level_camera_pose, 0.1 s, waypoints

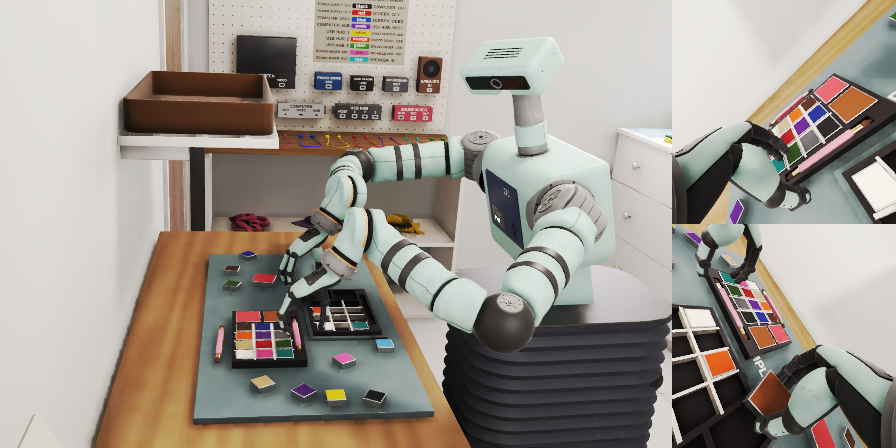R -41 566 1344, -1 100 0, -88 -1 -48, 43, tips 13 5 104, 18 61 105, 3 60 105. L -26 566 1146, 1 100 0, 95 -1 30, 47, tips 13 -10 105, 17 -69 105, 4 -69 105. Base. Camera 626, 2 31 95, 100 -5 0
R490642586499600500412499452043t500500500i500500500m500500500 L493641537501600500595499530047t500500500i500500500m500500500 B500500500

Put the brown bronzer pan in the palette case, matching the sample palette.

R509643592501600500402501482028t500504500i500499500m500499500 L483642512500600500587500550048t499499500
